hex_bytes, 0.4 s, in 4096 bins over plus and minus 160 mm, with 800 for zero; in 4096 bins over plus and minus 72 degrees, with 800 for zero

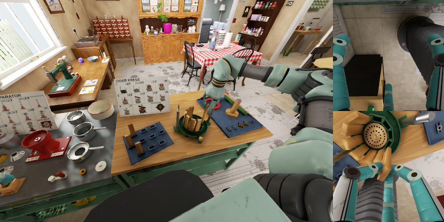R 243 421 476, -2 100 2, 75 3 -66, 7, tips 0 -20 147, 7 3 146, -6 3 146. L -451 306 28, 0 100 0, 74 0 67, 142, tips 0 82 147, 71 -41 147, -71 -41 147. Base. Head -22 43. Camera 669, 0 69 73, 100 0 0

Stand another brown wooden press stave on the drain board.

803823AD580C8037FEFFF800800800800800800800800800800800800800800800000800800800800800800800800800800800800800800
